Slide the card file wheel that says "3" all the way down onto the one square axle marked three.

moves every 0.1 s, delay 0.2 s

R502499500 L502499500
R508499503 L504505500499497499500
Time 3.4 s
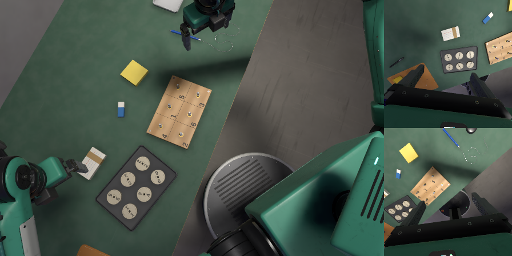C577 R512661351499600500584501554110e604619363 L427662254500600500584500554110e441638168

R517499509 L508515500498491496500e496509503
R526499516 L512525501497487494500e494515505
R534499522 L514533502496485493500e494519503
R538500524 L516537503496484492500e495518502
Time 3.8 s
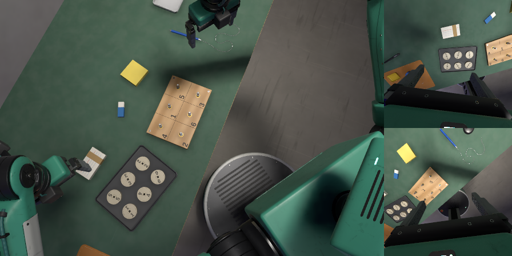C577 R517661354500600500584500554110e607620364 L429667255504600498579498562110e441640168

R538499524 L516538502496484492500
R538499523 L515537502496484493500
R538499524 L515538502497483492500
R535499522e530506503 L515538503497483492500
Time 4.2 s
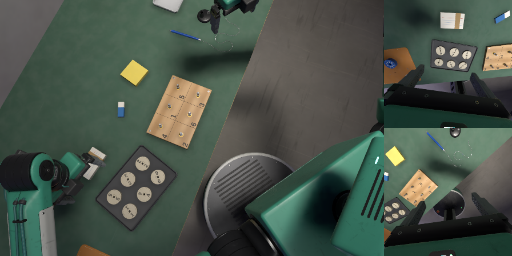C577 R533661365499600500584501554110e623622369 L435684256517598494561494579110e439648169

R530499518e526504501 L514538503496484493460e498514501
R523499514e519504501 L514537502496484493460
R516499510e512503501 L514538502497484492464
R510499505 L513538503497484492500e498511501
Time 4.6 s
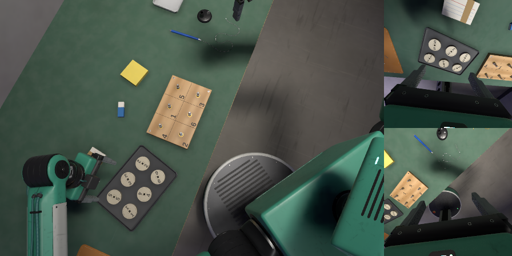C577 R547661374499600500584501554110e637625370 L441701257529595494538494592091e438653168

R505500502 L512538502496484493500e498510503
L510535502497484493500e499507501
L508529503497485493500e498506502
L506522501497487494500
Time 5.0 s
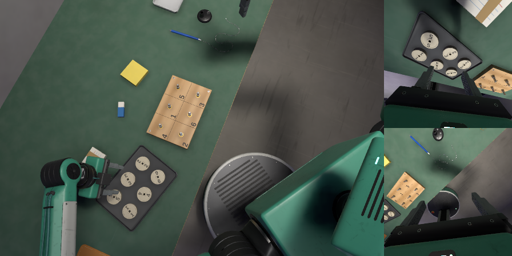C577 R550661376500600500584500554110e641626370 L446718258542591498514496599066e438658168

L505516501498490496500
L503508500499493497500
R502499499 L502502500
hold
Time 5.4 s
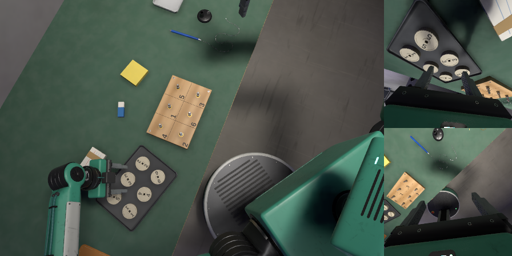C577 R550661376500600500584500554110e641626370 L448728259549587502495500600066e438660168

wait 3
R502499500
R503498500 L502498499
hold
hold
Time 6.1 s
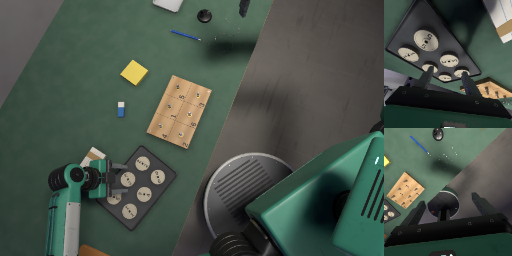C577 R550661376500600500584500554110e641626370 L448728259550587503494500600066e438660168

hold
L502510500
L503520500
L502520499
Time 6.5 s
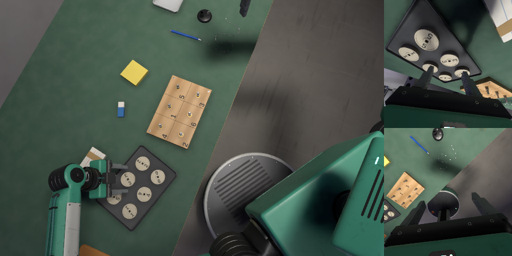C577 R550661376500600500584500554110e641625370 L448728259550587503494500600066e438661168

L501514499
L501509500
L502505500
hold
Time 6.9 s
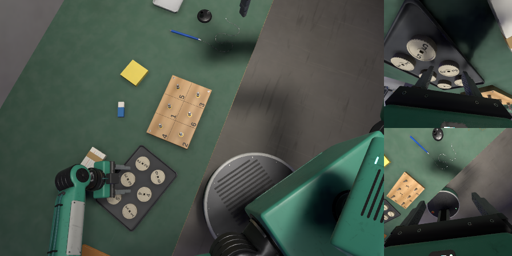C577 R550661376500600500584500554110e641625370 L449736259550586503494500600066e437661170

hold
L501499500500500501460
L501499500500500501460
L501498500500500500460
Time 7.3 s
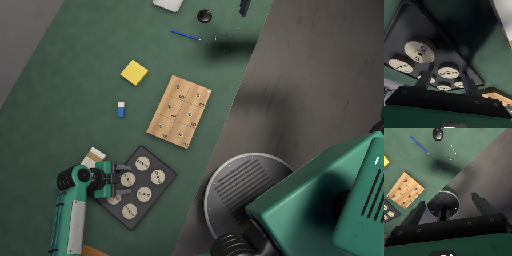C577 R550661376500600500584500554110e641625370 L449738259550587503494500600065e437661170

L501498500500500500490
L501499500500500500490
L501499499500500500490
hold
hold
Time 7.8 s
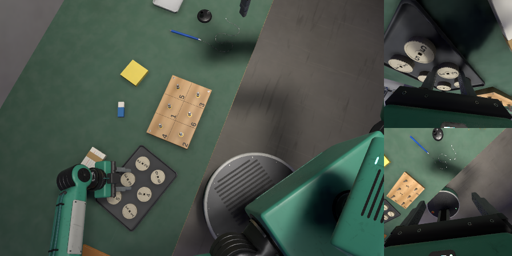C577 R550661376500600500584500554110e641625370 L449738259550587503494500600049e437661170

hold
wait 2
L501489500
L502477502
L506465507500503500500
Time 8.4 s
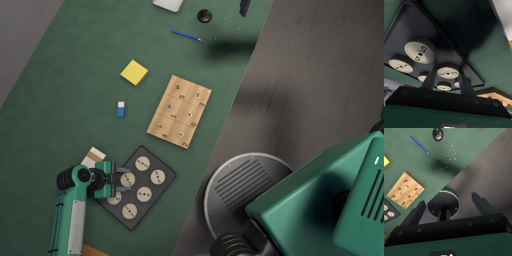C577 R550661376500600500584500554110e641625370 L449737259550587503494500600049e437661170

L511459514500506500500
L518466527500507500500
L524478537500507500500
L527489542500507500500
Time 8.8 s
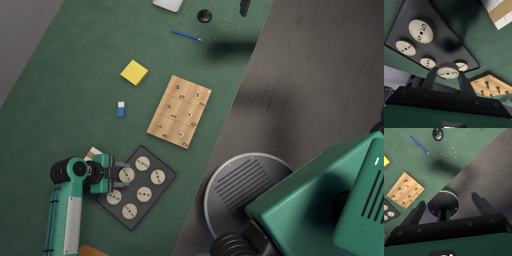C577 R550661376500600500584500554110e641625370 L452722264549587500500500600049e436659171

L528496542500506499500
L529498542500506499500
L528499542501506500500
L528499543501507501500e498490556
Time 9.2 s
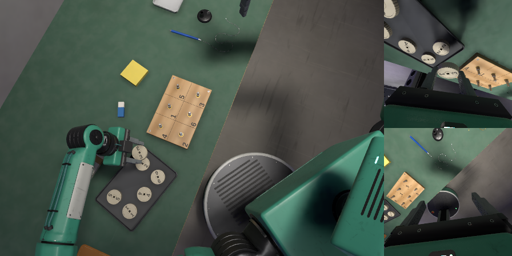C577 R550661376500600500584500554110e641625370 L463718282550586494510501599049e431654191

L528499543501507500500e501492556
L528499542500506500500e504496555
L528500542501506500500e508497557
L528499542501506500500e511498555
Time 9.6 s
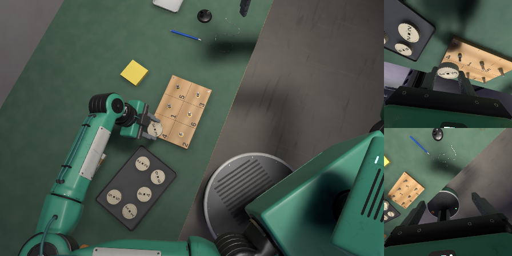C577 R550661376500600500584500554110e641625370 L475718301549587489521501598049e430650215

L527500542501506500500e514500554
L527502542501507500500
L527503541500507500500
L524504536500506500500
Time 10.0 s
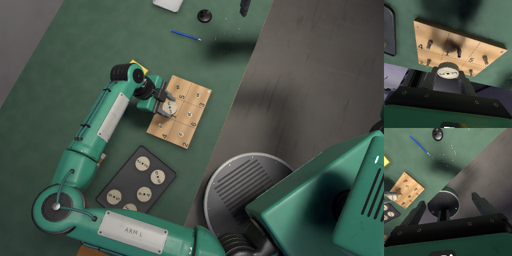C577 R550661376500600500584500554110e642625370 L487719320548587485530500595049e434649239

L520504530501505500500
L514503520501504500500e515502527
L509502513501503500500e512500520
L505500506501502500500e506502510
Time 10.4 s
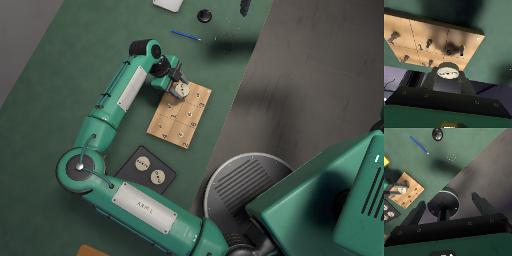C577 R551661376500600500584500554110e642625370 L497721335546586480539501592049e443652258

Le502504504
hold
hold
hold
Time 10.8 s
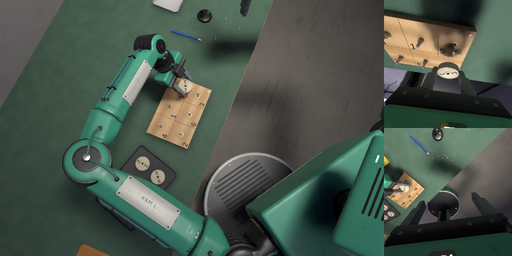C577 R551661376500600500584500554110e642625370 L499721338546587479541500591049e445652263

hold
L499499499
hold
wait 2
L507500497500501500500
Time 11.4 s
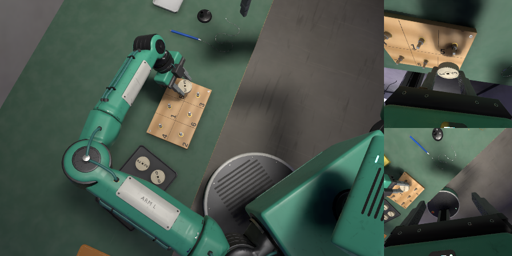C577 R551661376500600500584500554110e642625370 L498721338546587479541500591049e445652263

L515501495
L521501493500502501500
L524502492
L520503494500502500500
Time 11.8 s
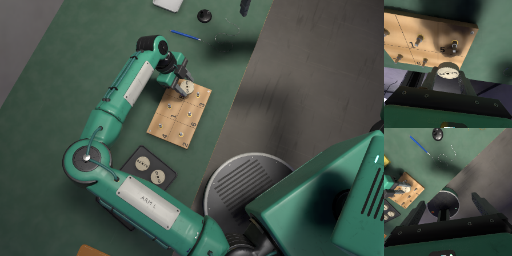C577 R551661376500600500584500554110e642625370 L501722337545587479542500591049e446652263

L514505495
L507504497
L502503498
L500501499
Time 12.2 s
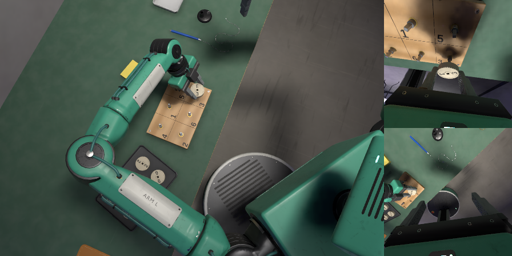C577 R551661376500600500584500554110e642625370 L510724335544587478545500590049e447652265

hold
hold
L500501500
L500502500500501500500
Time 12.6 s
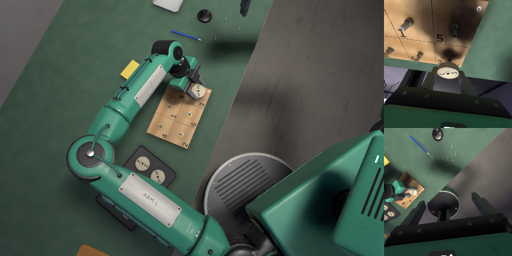C577 R551661376500600500584500554110e642625370 L510725334544587478544500590049e447653266

L500503499
L500503499
L500503499
L500503499
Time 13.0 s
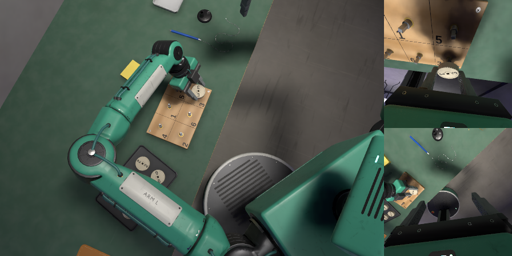C577 R551661376500600500584500554110e642625370 L510726335544587477545501589049e447654266

L500503499
hold
hold
hold
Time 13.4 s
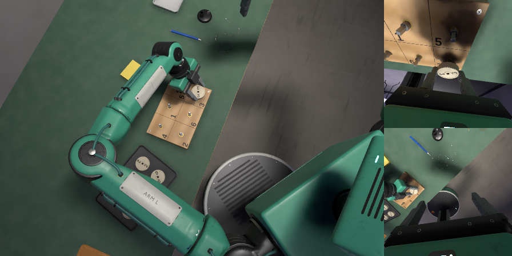C577 R551661376500600500584500554110e642625370 L510727335544587477545501589049e447655266

L500504499e502500503
L500508499
L500508499
L500507499
hold
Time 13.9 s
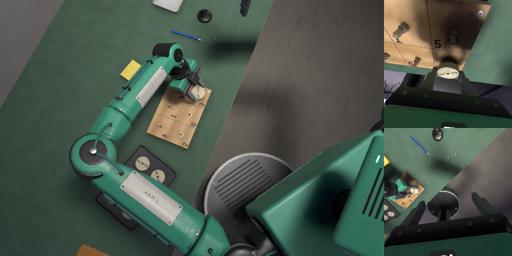C577 R551661376499600500584500554110e642625370 L510730335544587477545501589049e447655267

L500502499
hold
hold
L500502499500500500517
hold
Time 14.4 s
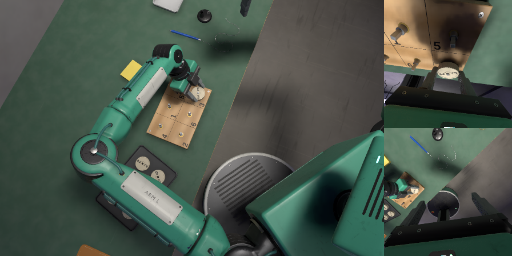C577 R551661376499600500584500554110e642625370 L510731335544587477545500589049e447656267

hold
hold
L501492499
L501481499
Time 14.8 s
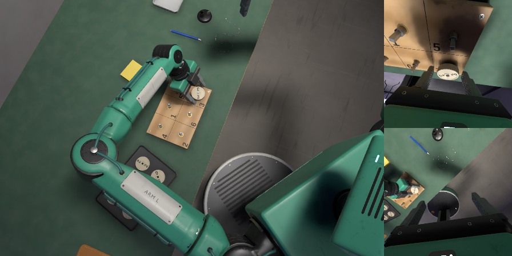C577 R551661376500600500584500554110e642625370 L510731335545586477545501589066e447656267

L500467499500500500540
L500454499500500500540e500478495
L501452499500500500540e501476495
L501460499500500500524e502481497
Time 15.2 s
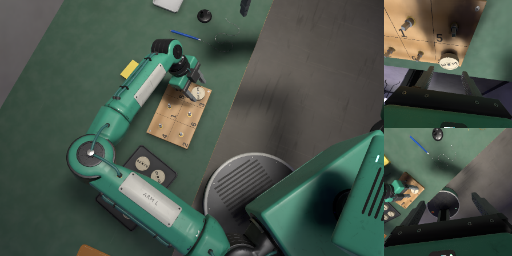C577 R551661376500600500584500554110e642625370 L510721335544587477545500589076e447653266

L500474499
L500488500
L500497499
hold
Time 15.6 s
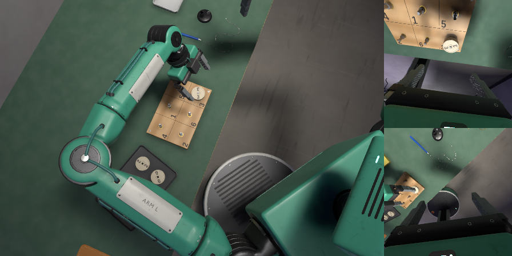C577 R551661376499600500584500554110e642625370 L510706335544587477545500589110e447644264

hold
hold
hold
hold
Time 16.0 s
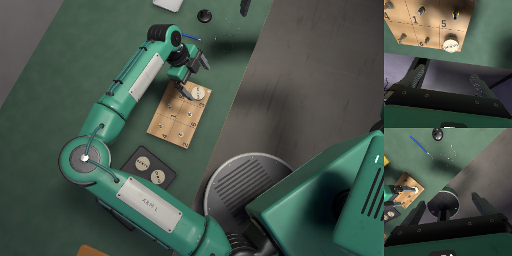C577 R551661376500600500584500554110e642625370 L510706335544587477545501589110e447643264

hold
hold
hold
hold
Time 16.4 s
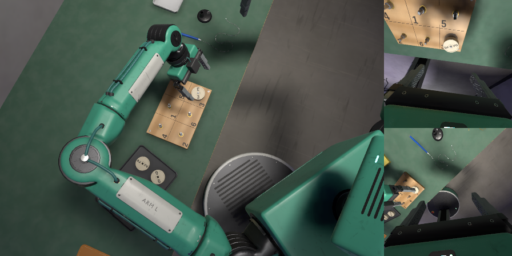C577 R551661376500600500584500554110e642625370 L510706335544587477545501589110e447643264

done
